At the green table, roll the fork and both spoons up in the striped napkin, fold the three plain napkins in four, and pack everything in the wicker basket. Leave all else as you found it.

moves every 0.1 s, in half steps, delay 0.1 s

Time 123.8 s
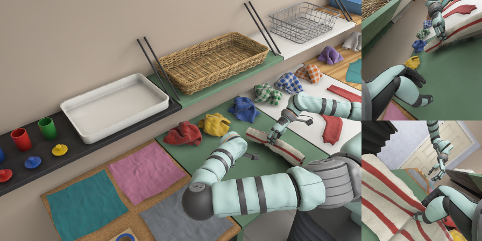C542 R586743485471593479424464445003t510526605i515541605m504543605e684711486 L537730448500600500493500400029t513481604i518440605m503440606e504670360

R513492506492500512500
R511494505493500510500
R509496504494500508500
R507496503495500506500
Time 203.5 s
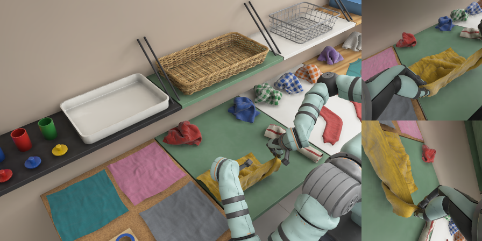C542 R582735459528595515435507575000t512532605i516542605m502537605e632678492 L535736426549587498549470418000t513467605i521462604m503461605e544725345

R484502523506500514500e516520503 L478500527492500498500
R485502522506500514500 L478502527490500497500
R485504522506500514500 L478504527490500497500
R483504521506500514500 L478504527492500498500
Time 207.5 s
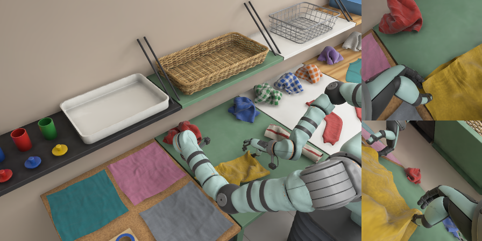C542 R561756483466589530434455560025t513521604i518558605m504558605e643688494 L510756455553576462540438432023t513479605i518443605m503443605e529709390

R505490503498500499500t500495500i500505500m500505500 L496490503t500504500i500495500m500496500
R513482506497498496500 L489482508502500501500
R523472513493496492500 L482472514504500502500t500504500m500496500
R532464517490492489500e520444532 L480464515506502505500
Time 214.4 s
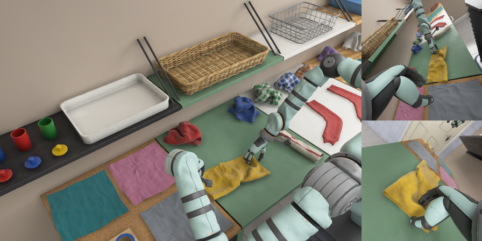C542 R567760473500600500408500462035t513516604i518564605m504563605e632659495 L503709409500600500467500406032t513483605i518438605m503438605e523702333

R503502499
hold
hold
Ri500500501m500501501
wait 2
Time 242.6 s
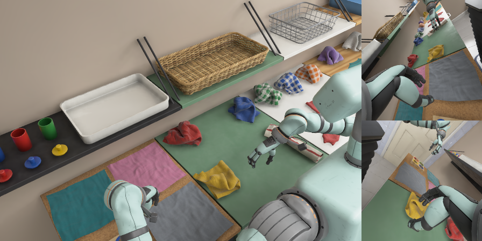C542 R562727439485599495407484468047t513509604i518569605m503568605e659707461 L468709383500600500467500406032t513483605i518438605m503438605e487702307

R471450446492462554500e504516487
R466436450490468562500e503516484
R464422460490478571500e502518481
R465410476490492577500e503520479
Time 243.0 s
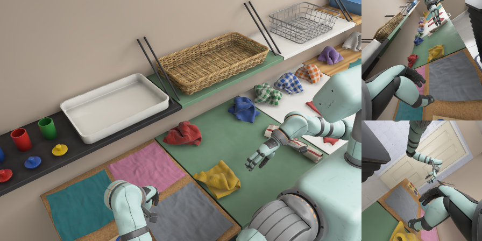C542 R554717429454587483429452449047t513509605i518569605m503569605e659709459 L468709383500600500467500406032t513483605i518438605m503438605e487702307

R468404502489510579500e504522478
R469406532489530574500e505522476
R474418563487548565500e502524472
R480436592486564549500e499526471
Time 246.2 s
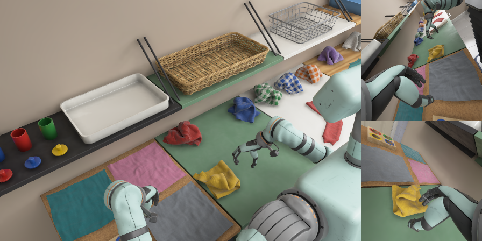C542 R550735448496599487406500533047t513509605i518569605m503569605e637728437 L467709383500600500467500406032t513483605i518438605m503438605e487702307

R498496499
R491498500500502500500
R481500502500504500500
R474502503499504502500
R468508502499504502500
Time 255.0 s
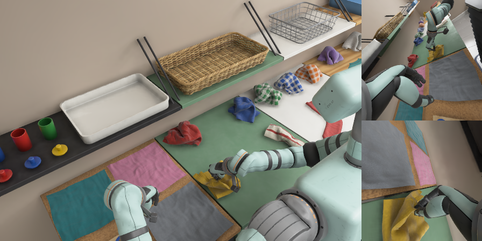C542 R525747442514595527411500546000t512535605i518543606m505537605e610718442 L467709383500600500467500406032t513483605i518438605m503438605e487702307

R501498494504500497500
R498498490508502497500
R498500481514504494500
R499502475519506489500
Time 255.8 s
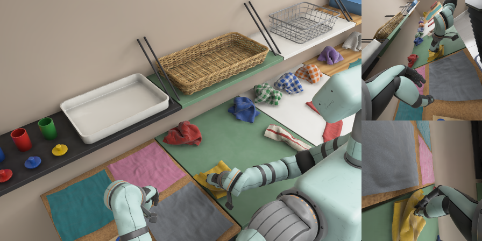C542 R524750434529583547415500552000t512535605i518543606m505537605e599718431 L467709383500600500467500406032t513483605i518438605m503438605e487702307

R499516475522506486500e461482470
R498518477519506487500e463482471
R500514482513504491500e471484477
R503508490510502494500e482490487
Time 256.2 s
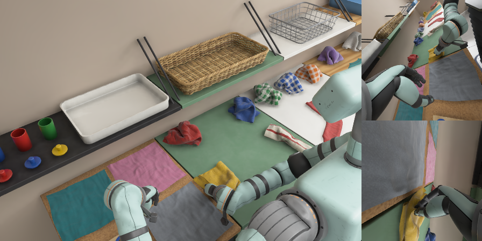C542 R523753430538573556417500556000t512536605i518543606m505537605e593715426 L467709383500600500467500406032t513483605i518438605m503438605e487702307

hold
R503498499
hold
hold
R502500496
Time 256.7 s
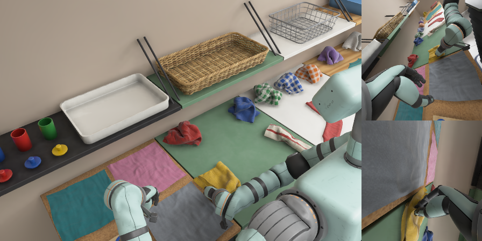C542 R523754429540571558417500556000t512536605i518543606m505537605e591714425 L467709383500600500467500406032t513483605i518438605m503438605e487702307

R501502494e491492500
R500504491e488488501
R500506491e487490498
R501506489e488492497
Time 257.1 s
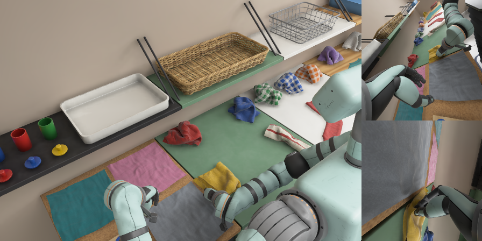C542 R523756427540571559417500556000t512536605i518543606m505537605e589712425 L467709383500600500467500406032t513483605i518438605m503438605e487702307

R502506492e488492497
R501504494e490490497
R501502494e490492497
Re494494499
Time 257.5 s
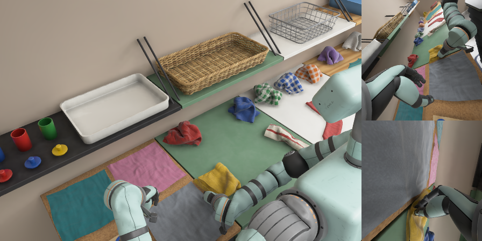C542 R522757426540571559417500556000t512536605i518543606m505537605e588711424 L467709383500600500467500406032t513483605i518438605m503438605e487702307

hold
R503496499
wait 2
Rt502516494
Rt502511496i499492497m499500499
Rt501498498i500503499m499510501
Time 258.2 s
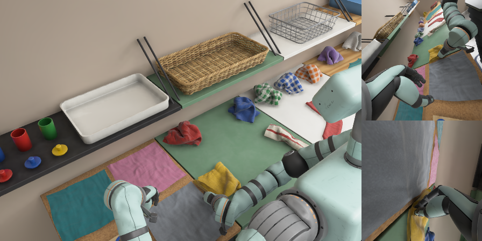C542 R522757426540571558417500556000t512536605i518543606m504537604e587710424 L467709383500600500467500406032t513483605i518438605m503438605e487702307

Rt501488500i500512500m499518501
Rt501485499i500517500m500515501
Rt501486500i500513499m500513500
Rt500493500i500505500
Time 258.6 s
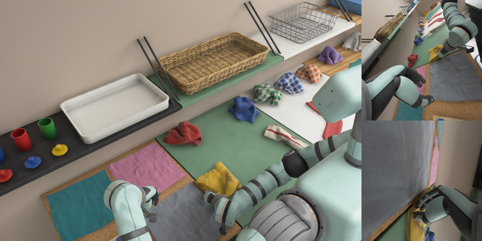C542 R522757426540571558417500556017t513525604i518556606m504553605e587710424 L467709383500600500467500406032t513483605i518438605m503438605e487702307

Rt500498500
hold
hold
hold
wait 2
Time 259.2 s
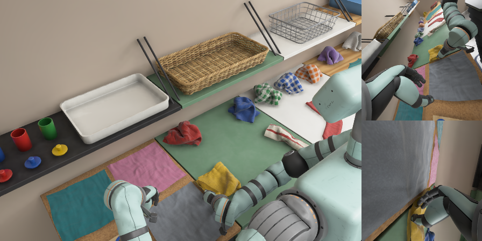C542 R522757426540571558417500556025t513521604i518558606m504558605e587710424 L467709383500600500467500406032t513483605i518438605m503438605e487702307

hold
R498490495499502502500
R497478488496502503500e488490501
R495464482493500505500e489486510
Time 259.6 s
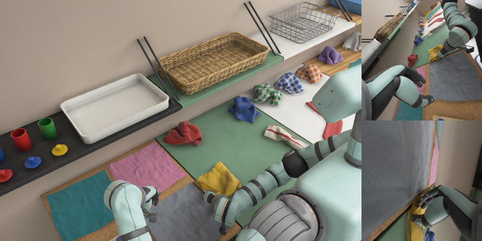C542 R522756425540572557418500557025t513521604i518558606m504558605e586710424 L467709383500600500467500406032t513483605i518438605m503438605e487702307

R497454483489500508500e493488514
R504448487483504512500e502492523
R510446494479506516500e509496531
R515444501478506518500e514498536
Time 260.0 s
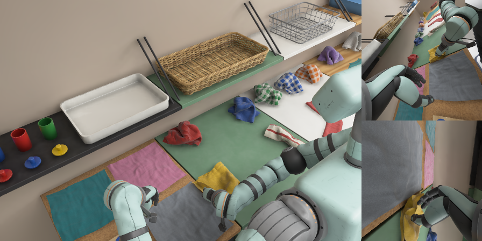C542 R521747421535580549419500558025t513521604i518558606m504558605e587708430 L467709383500600500467500406032t513483605i518438605m503438605e487702307

R520446505477506516500e517500535
R522450509477508516500e518500536
R525454512480508515500e520498536
R521464512486504511500e517496530
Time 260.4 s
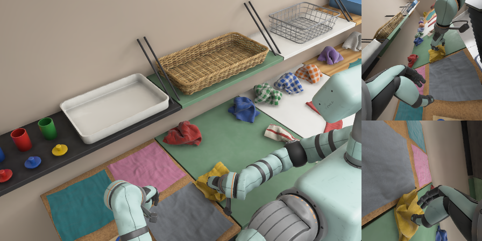C542 R524737422526590534421500562025t513521604i518558606m504558605e591709436 L468709383500600500467500406032t513483605i518438605m503438605e487702307

R515478510492502507500e510496520
R510488507e504496511
hold
hold
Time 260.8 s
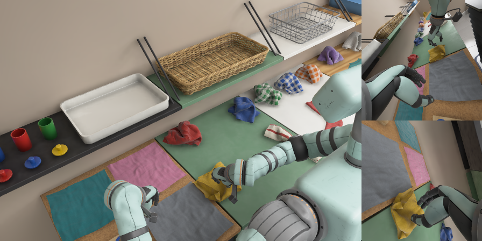C542 R527732424521594526423500563025t513521604i518558606m504558605e594708441 L468709383500600500467500406032t513483605i518438605m503438605e487702307

hold
hold
B500499500
B501492500
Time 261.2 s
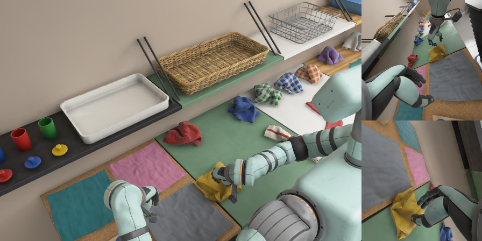C542 R527732424522594527423500563025t513521604i518558606m504558605e594708441 L468709383500600500467500406032t513483605i518438605m503438605e487702307

B502480500
B502466500
B503454500
B504446500
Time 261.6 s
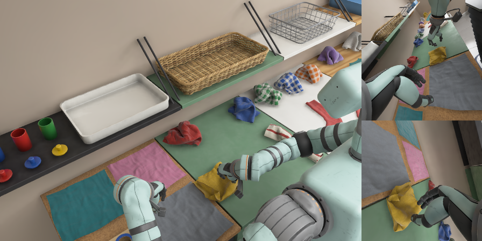C542 R535732430522594527423500563025t513521604i518558606m504558605e601708447 L475710389501600500467500406032t513483605i518438605m503438605e493702313

B505442500
B504443500
B504447500
B504454500
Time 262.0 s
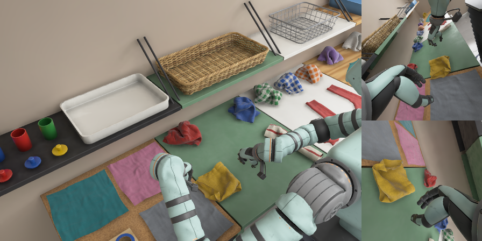C542 R557732449521594526423500563025t513521604i518558606m504558605e624708466 L498709408500600500467500406032t513483605i518438605m503438605e517702332

B503464500
B501478500
B500491500
hold
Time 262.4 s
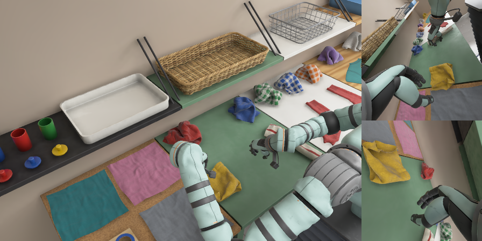C542 R566732457521594526423500563025t513521604i518558606m504558605e632708473 L507709416500600499467499406032t513483605i518438605m503438605e525702339

hold
hold
hold
hold
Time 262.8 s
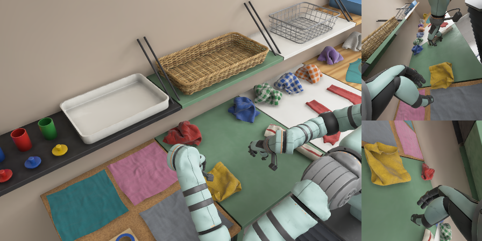C542 R565732456522594527423500563025t513521604i518558606m504558605e632708473 L505709414500600500467500406032t513483605i518438605m503438605e525702339

hold
hold
R501496498t500499500 L501498498t500498500i500501500
R507494503496500503500t500494500i500506499m500506500 L502500505500498500500i500503500m500502500
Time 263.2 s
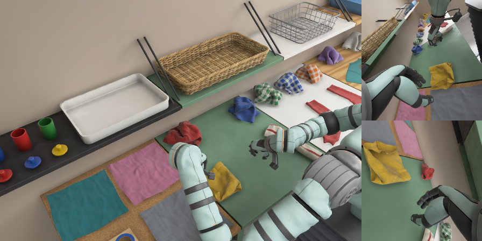C542 R565732456522594527423500563025t513521604i518558606m504558605e632708473 L505709415500600500467500406032t513483605i518438605m503438605e525702339

R514492509495502506500t500488500i500512499m500512500 L503502512502496501500t500494499
R523490518490502511500t500486500i500514500m500514500 L505506522502490501500t500498500m500502500
R528486525484504515500 L504512533503486499500t500498500i500501500
R534484532480506519500e546490556 L504516542504484500500t500494499i500505499m500502499
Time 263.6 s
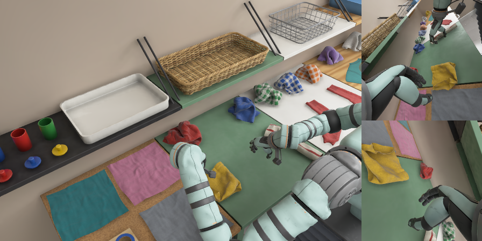C542 R569731459514597518424499565051t513508604i518571605m504571605e638709478 L506712420501600501473501404026t513479604i518441605m503440605e526705342

R536482535477506520500e557486561 L503518548504480500500t499500500i500501500m500501500
R538482536477506520500e567494550 L503520550504480500500t500495499i500504499m500502500
R538482536476506522500 L504522551504480500500t500502501i500499501
R537482533476506522500 L506522552504480502500t500498500i500501500m500501500
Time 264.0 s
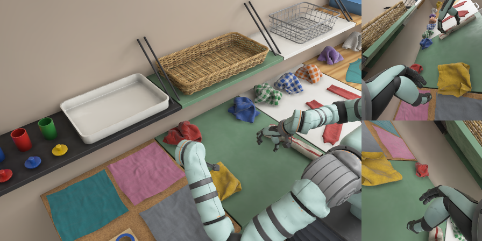C542 R576727467498600500427499568054t513506604i518573605m504573605e653708490 L506717431501600504488504401020t513476604i518444605m503442605e528711351

R537482533477504520500 L506522552504480502500t500503500i500499500e521534548
R534482534476504522500 L508522553506480501500t500502500
R534482534476506522500 L507522554506480501500i500499500
R535482533478506523500 L507522554504480502500
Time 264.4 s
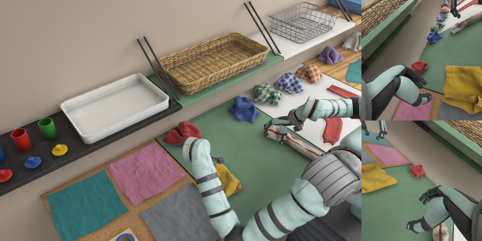C542 R583724474482597482430500571054t513506604i518573605m504573605e671708495 L507723443500600508504508400022t513478604i518443605m503442605e533718361

R534484532478506523500 L509524555502480501500
R532484531478506523500 L511524561502480501500
R532484531478504523500 L512526563502480501500e529518556
R532484531479504525500 L513526564502480501500e532516558
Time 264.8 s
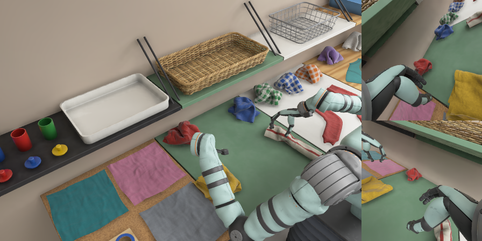C542 R588721479467589469433500574055t513506604i518573605m504573605e684708495 L508728455499600508517508402023t513478604i518443605m503442605e537721369

R531482533479504525500 L515526565502480501500
R530482530479504525500 L515528565499478502500
R526484528479506525500 L513528564499478502500
R526486528479506525500 L511526561502480501500
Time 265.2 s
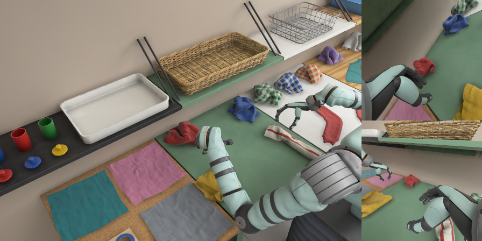C542 R595717486450575457435499576055t513506604i518573605m504573605e701707491 L511735470497600508532508406023t513478604i518443605m503442605e543723381

R525486526480504524500 L508526557502480501500
R524488525479504525500 L503526553500482500500
R522490524479504525500 L501526549500484500500
R521490521479504525500 L499526544498486499500
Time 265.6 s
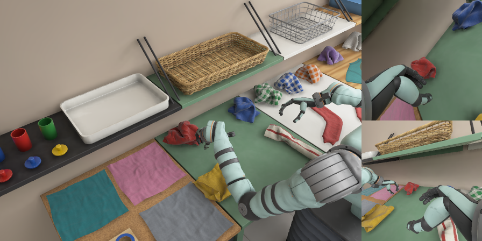C542 R600714493434554448438500578055t513506604i518573605m504573605e715705485 L512742484496600507547508412023t513478604i518443605m503442605e548722394

R520490518481504526500 L496524540496488498500e492480536
R518490518481504526500 L495522538496490498500e483474532
R518492518481504526500 L492522534498490499500e489474532
R515492514484504523500 L492520530499490497500
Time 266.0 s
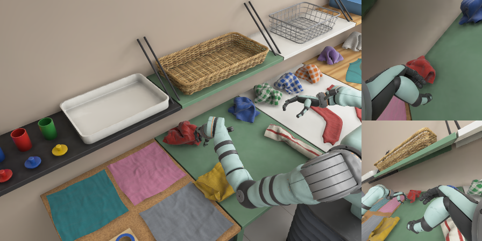C542 R604712497425534443440500580055t513506604i518573605m504573605e720704482 L511747492497600504553505415023t513478604i518443605m503442605e546718400

R513494511486504520500 L493516523499492497500
R509496509489502514500 L495508515500494500500
R505496503494502508500 L497504507
L499500502
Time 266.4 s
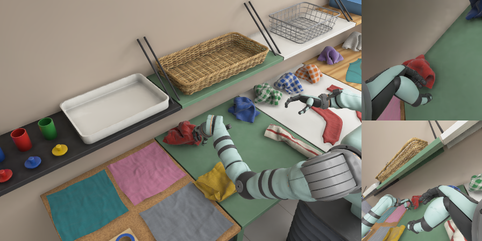C542 R606711500420518443442500581055t513506604i518573605m504573605e722707477 L510751497498600503558504419023t513478604i518443605m503442605e546714406

R500496496499500502500 L501498498500500500500
hold
L499496497
hold
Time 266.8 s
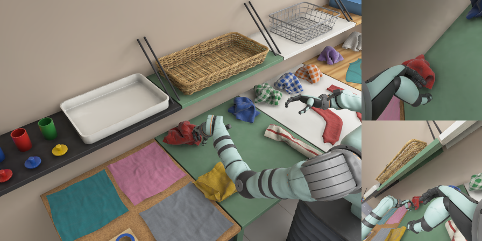C542 R606710500420517443442500582055t513506604i518573605m504573605e722709476 L510751498498600503558504419023t513478604i518443605m503442605e546714406

hold
R497496496
R496496494 L497498496
R498498495
hold
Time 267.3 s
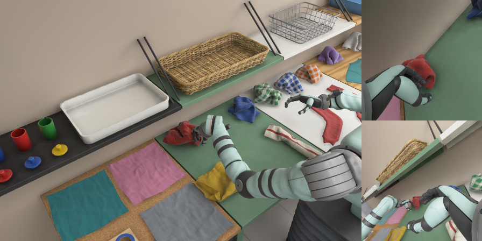C542 R606710500420517443442500582055t513506604i518573605m504573605e721708476 L509751497498600503558504419023t513478604i518443605m503442605e546714406

hold
L502496496
L501498498
L498500499
L497504501
L495510502498500499500
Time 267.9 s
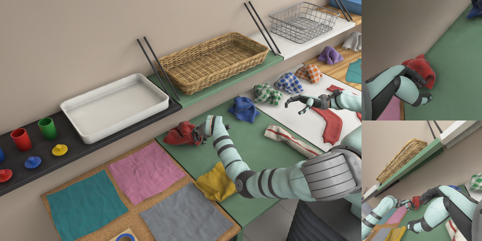C542 R606710500420517443442500582055t513506604i518573605m504573605e721709476 L509752498498600503558504419023t513478604i518443605m503442605e546713407

L494512504
L493512505498500499500
L492512507
L492512507499500497500
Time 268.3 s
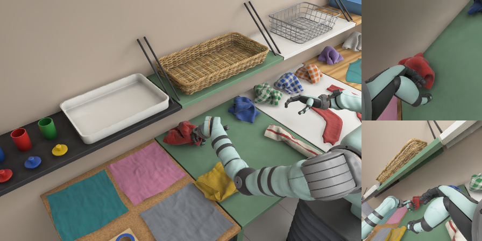C542 R606710500420517443442500582055t513506604i518573605m504573605e721709476 L508755499499600501558502419023t513478604i518443605m503442605e545711409

L491510509
L491508509
L494504508500500500500
L496502505
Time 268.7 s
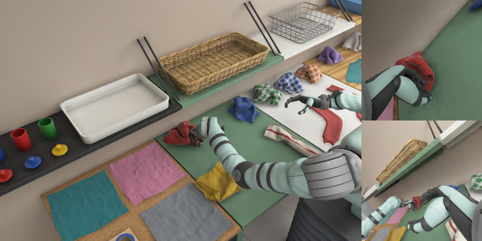C542 R606710500420517443442500582055t513506604i518573605m504573605e721708476 L506758501500600501558501419023t513478604i518443605m503442605e544707413

L497500501
L498498499500500500500
hold
hold
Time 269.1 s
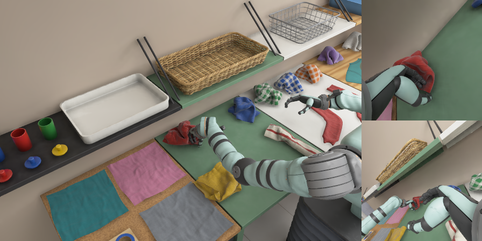C542 R606710500420517443442500582055t513506604i518573605m504573605e721708476 L505759502500600500558500418023t513478604i518443605m503442605e544706414

hold
L502498496
L502500496
L501502498
L501502498
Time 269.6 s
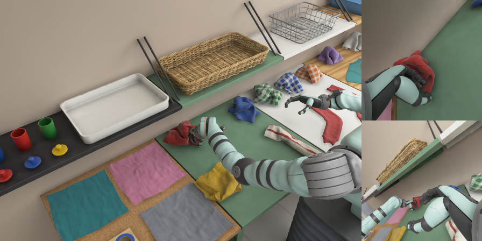C542 R606710500420517443442500582055t513506604i518573605m504573605e721709476 L505759502500600500558500419023t513478604i518443605m503442605e544707414

L501502498
L499504497
L500504496
L502504496m500500501
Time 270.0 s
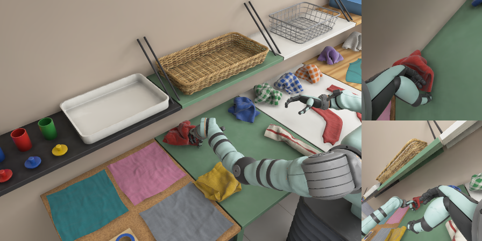C542 R606710500420517443442500582055t513506604i518573605m504573605e721708476 L505760502500600501558501419022t513478604i518444605m503443605e544706414

Li500499501
hold
Lm500499501
Li500498501
Lt500498500i500502500m500502500
L499504497t500496500i500505500m500505500
Lt500496500i500505500
L499504497t500496500i500505500m500505500
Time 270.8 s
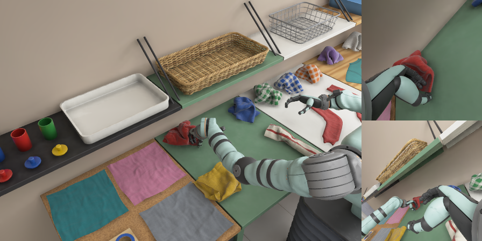C542 R606710500420517443442500582055t513506604i518573605m504573605e721709476 L505760503499600501558501419017t513476604i517447605m503446605e544706415

L499504497t500496500i500505500m500505500
L499504497i500506500
L499504497t500496500i500506500m500505500
L499504497498500499500t500496500i500506500m500505500
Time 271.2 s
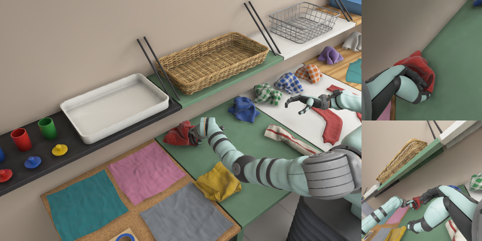C542 R606710500420517443442500582055t513506604i518573605m504573605e721709476 L505760503500600501558501419008t513472604i517452606m503451605e544705416

L499504497t500496500i500506499m500505500
L499506497t500496500i500507498m500505500
L499504497t500495500m500505500
L499504497t500494500m500504500
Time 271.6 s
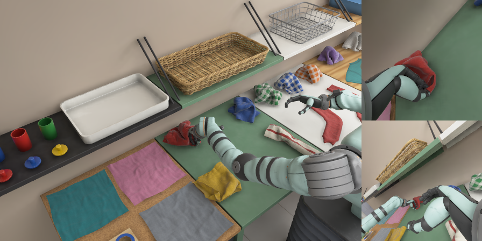C542 R606710500420517443442500582055t513506604i518573605m504573605e721709476 L504760504500600501558501419000t513469605i518458605m503458605e544704417

L499504497t500496499i500501500m500501500
L499504497t501489497i499506498m500502499
Lt502482493i499511495m501505497
Lt502478491i498514494m501506497
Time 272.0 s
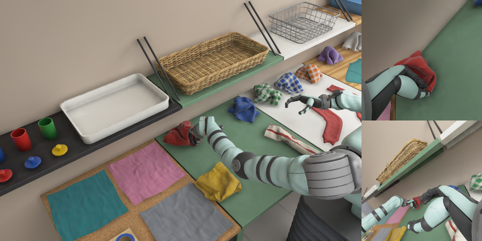C542 R606710500420517443442500582055t513506604i518573605m504573605e721709476 L504760504500600500558500419000t513468605i518458605m503460605e544703417

hold
Lt502480491m500504498
hold
hold
L503496493502500501500
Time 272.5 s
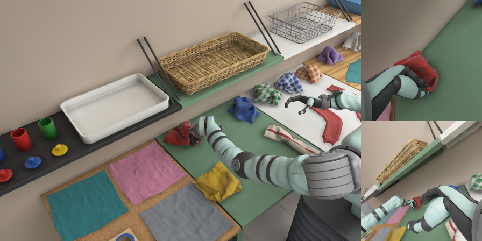C542 R606710500420517443442500582055t513506604i518573605m504573605e721709476 L504760504500600500558500419000t512466605i519460605m504463603e544703418

L509488491
L515478487504500502500
L521468484506500505500
L525464481506500505500e500530467
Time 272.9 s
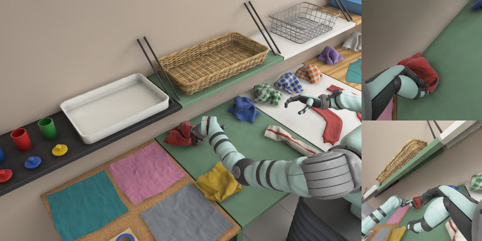C542 R606711500420517443442500582055t513506604i518573605m504573605e721709476 L506757503498600502558503419000t512465604i519460605m504463603e545707414

L527466482505500503500e494522471
L527470482504500502500e499518475
L528472484504500502500e507518481
L524478487e509514486
